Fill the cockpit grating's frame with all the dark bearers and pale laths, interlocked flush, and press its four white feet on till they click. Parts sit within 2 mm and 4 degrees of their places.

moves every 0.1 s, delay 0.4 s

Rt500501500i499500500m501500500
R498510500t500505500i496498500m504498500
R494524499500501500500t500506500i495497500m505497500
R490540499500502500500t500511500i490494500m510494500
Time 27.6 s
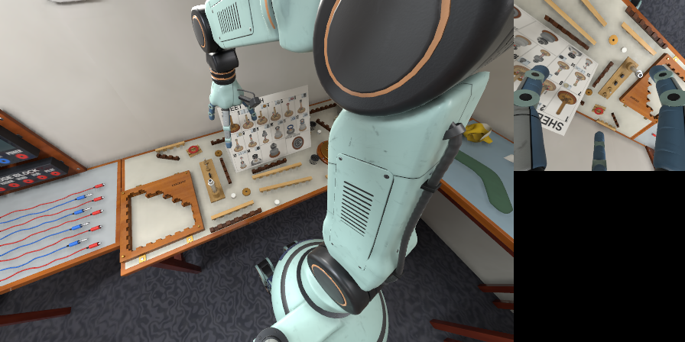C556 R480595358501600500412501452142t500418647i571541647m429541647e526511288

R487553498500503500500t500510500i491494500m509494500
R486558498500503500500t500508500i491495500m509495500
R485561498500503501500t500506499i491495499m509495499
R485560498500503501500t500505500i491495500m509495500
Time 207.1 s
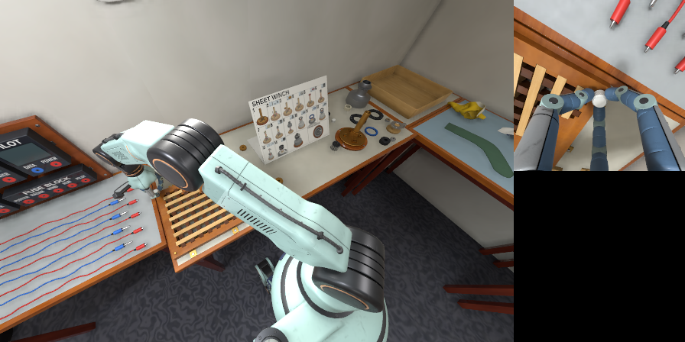C556 R396659332499600499450501587018t500483646i515508646m486508647e469562300

R501505500
hold
R500501500
hold
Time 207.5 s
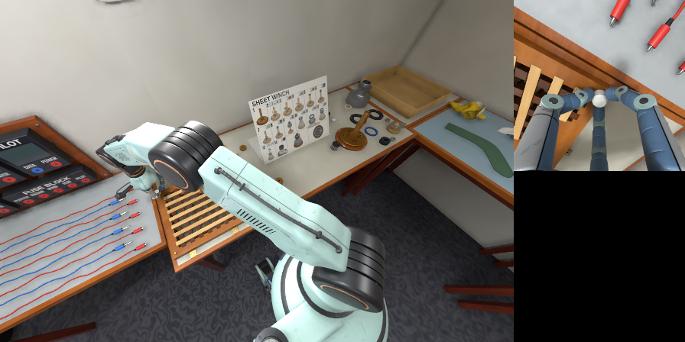C556 R396662333499600499450501587018t500483646i516508646m485508647e468563300

hold
Rt500503499i496498498m504498498
Rt500501499i499499499m502499499
Rt500499500i501501500m499501500
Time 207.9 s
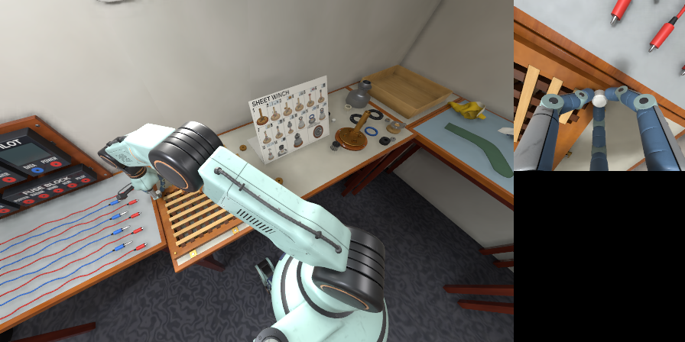C556 R396662333499600499450501587018t500483646i516508646m485508647e468564300

Rt500497500i503502500m497501500
Rt500495500i504502500m496502500
Rt500495500i504502500m495503500
Ri502502500
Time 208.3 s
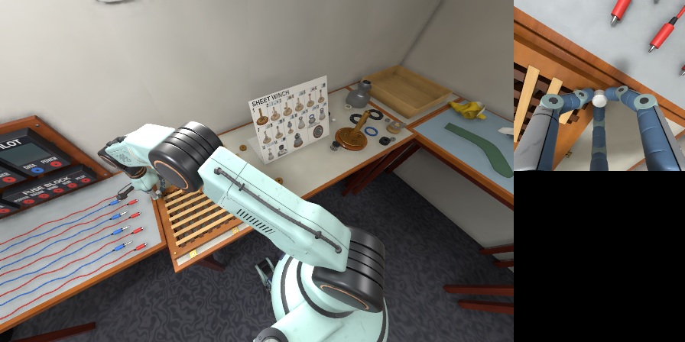C556 R396662333499600499450501587020t500482646i516509646m485508647e468564300

hold
R500499500
R500496500m500501499
R500492500t500503500i497498500m504499499
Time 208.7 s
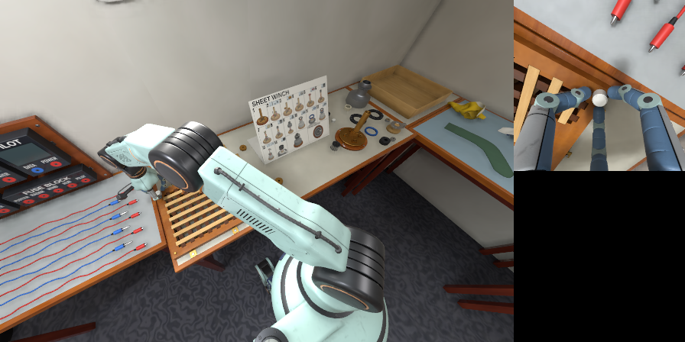C556 R396662332499600499450501587030t500477646i520511646m480511647e468564300

R499490499502500499500t500506498i492495497m510495496
R499491498t500504500i497498500m504498500
R499496499501500499500t500503501i497498501m502498501
R499499500t500502501m501499502
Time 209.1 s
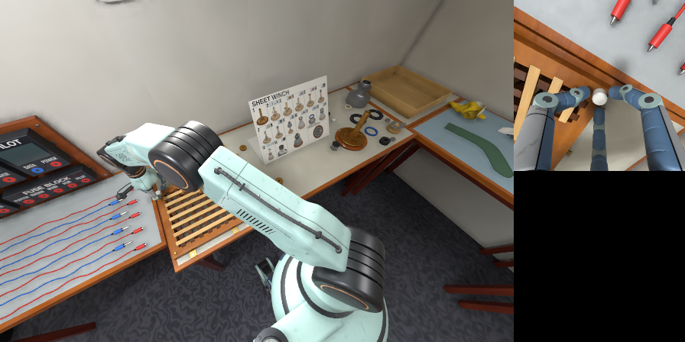C556 R396661333499600499450500587030t500477646i520512646m480512646e469563300

Rt500504501i497498501m503498501
Rt500505500i496497500m504498500
Rt500505500i495497500m505497500
Rt500506500i495497500m505497500
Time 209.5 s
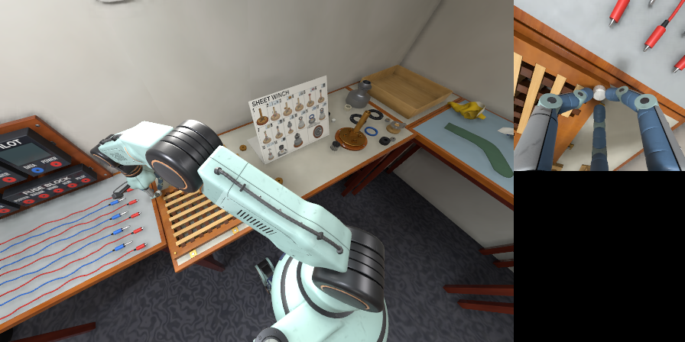C556 R396658332500600501451499587019t500482647i515509647m485509647e468562299

Rt500505500i495497500m505497500
Rt500505500i495497500m505497500
Rt500506500i494497500m505497500
Rt500509495i488494493m511494493
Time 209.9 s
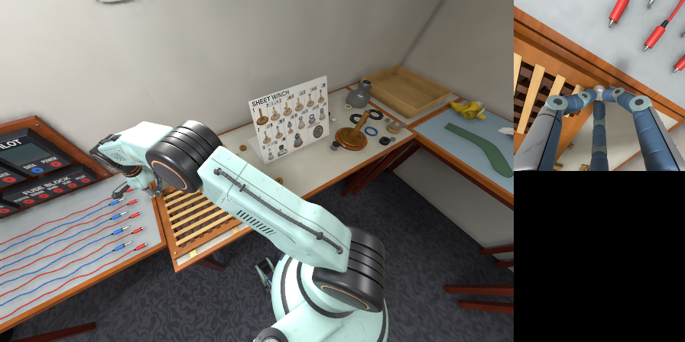C556 R396658332500600501451499587007t500488647i510506647m490506647e468562299

R500502500t500513493i484491489m516491489
R500504500t500507497i492495496m508495496
R500506500t500505498i494496497m506496497
R500507500i494497497m506497497
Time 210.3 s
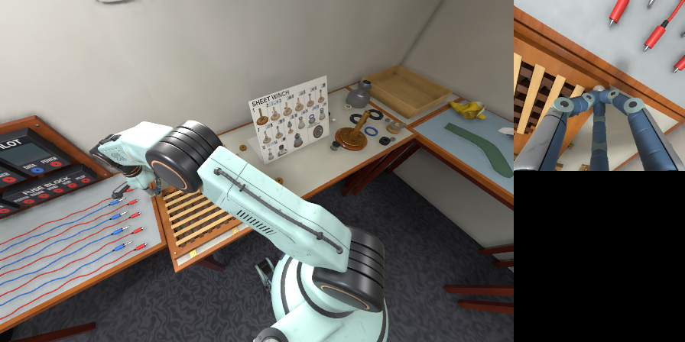C556 R396658332500600501451499587000t500493648i506504648m493504648e468562299

R501510500t500515492i483490488m518490488
R501513500t500523485i472484477m528484477
R500514500t500527481i468481470m532481470
R500515499m532481471
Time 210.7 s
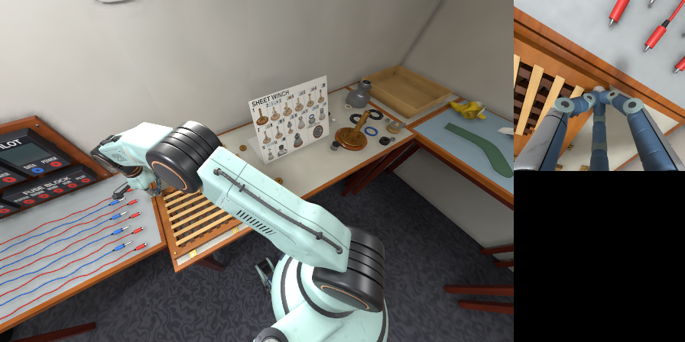C556 R395659332500600501451499587000t500493647i506504647m494503647e468562299

R501515499500500499500i468481471
hold
hold
R501506500t500521487i474484479m526484479
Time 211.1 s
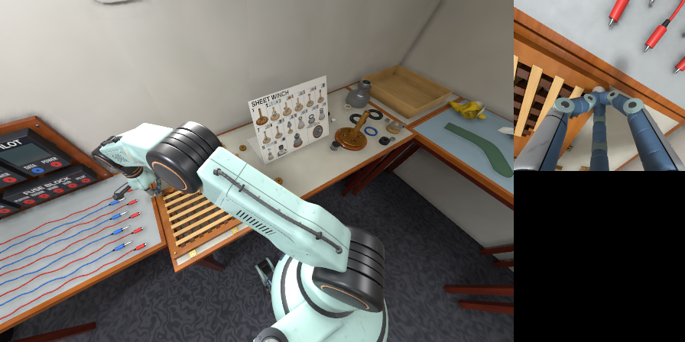C556 R395660333499600501451499587000t500495646i505503646m495503646e467563300

R500498500t500518489i477486483m523487483
R500497500t500510493i485491489m515491489
Rt500495498i501500497m499500497
Rt500485500i512507500m488507500
Rt500486501i513508501m487508501
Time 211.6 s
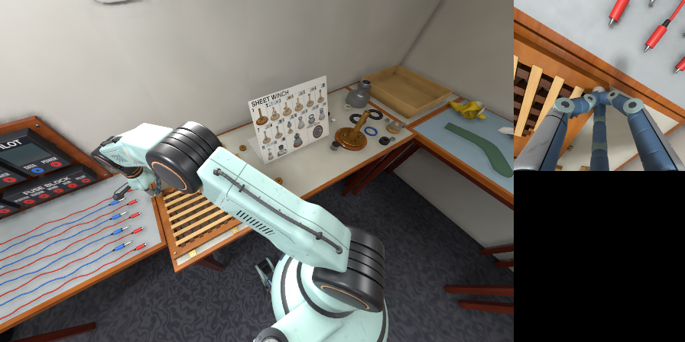C556 R395659332500600501451499587000t500495646i505504647m495503647e468562299

R500500500i511506501
hold
Ri502501500m498501500
Rt500499500i501501500
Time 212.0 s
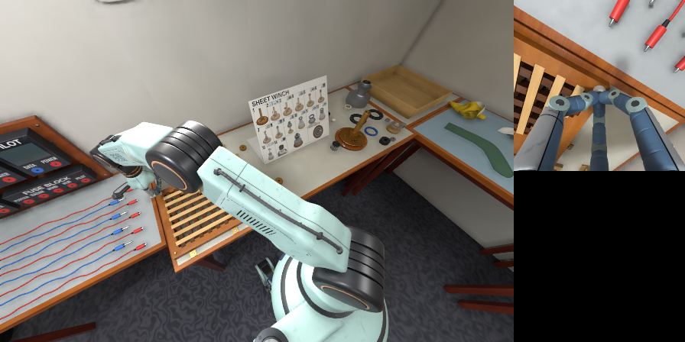C556 R396659332500600501451499587011t500485646i511506646m489506646e468562299

R500504500
R500508500t500499500i501501500m499501500
R500510500
R500509500
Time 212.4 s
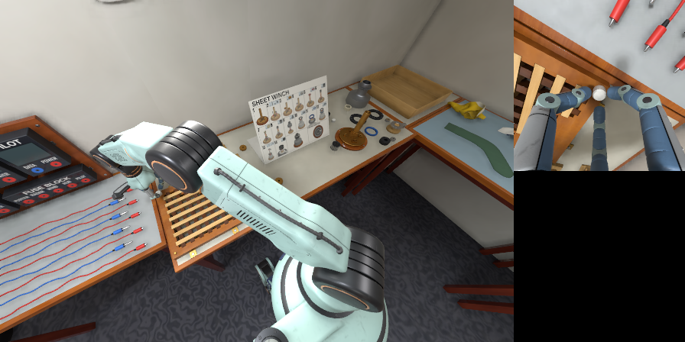C556 R396659332500600501451499587027t500478647i519511646m481511647e468562299

hold
hold
R500500500t500506500i496498500m505497500
hold
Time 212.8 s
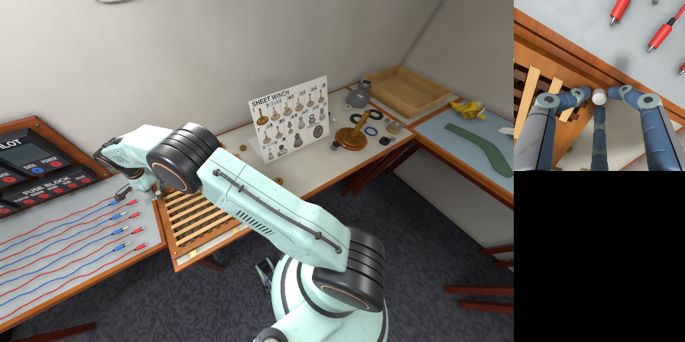C556 R396662332500600501451499587029t500478647i520511646m480512647e468564299

Rt500506500i496497500m505497500
Rt500506500i496497500
Rt500501499i496497500m501499499
Rt500502499i499500500m502498499
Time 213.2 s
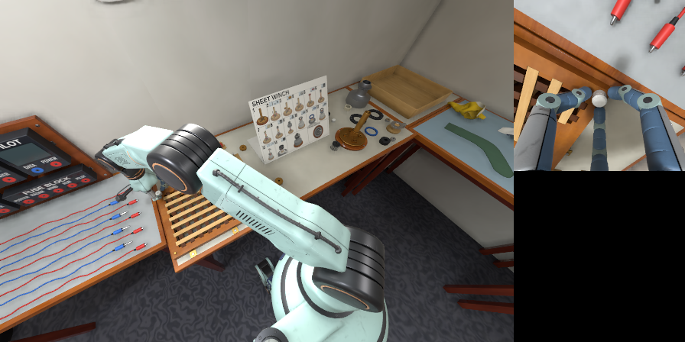C556 R396663332500600501451499587023t500482647i517510647m483510647e468564299

Rt500504498i497499498m505497498
R500499500
R500497500
Ri498498499
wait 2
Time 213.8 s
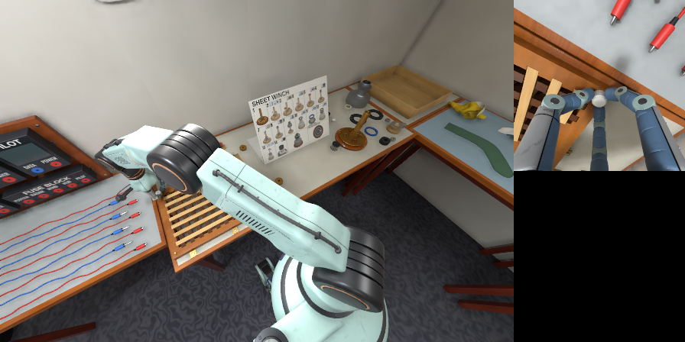C556 R396663332500600501451499587019t500484647i515509647m484509647e468564299

Rt500502499i499499499m502498499
Rt500501500i500501500m499500500
Rt500498500i502501500m498501500
Rt500496500i504502500m497502500
Rt500493499i505503500m496503499
Rt500495499i503502500m497502499
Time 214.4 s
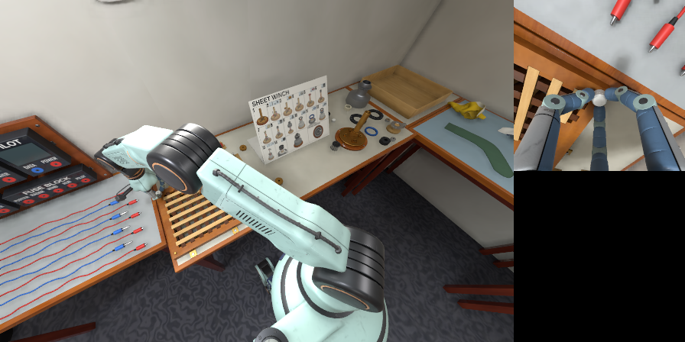C556 R396662332500600501451499587020t500483648i515509647m483510648e468564299

Rm499501499
hold
R500495500i501501500m499500500
R500487500m499500500
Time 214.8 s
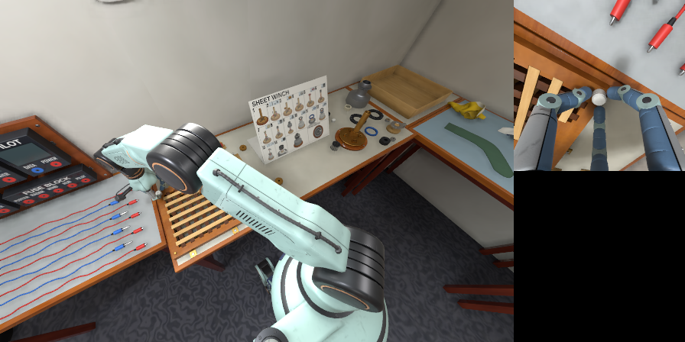C556 R396662332500600501451499587030t500477647i519511647m480512647e468564299

R508482498
R522483496500498500500
R537484493500497500500t500499500i501500500
R551486491500496500500
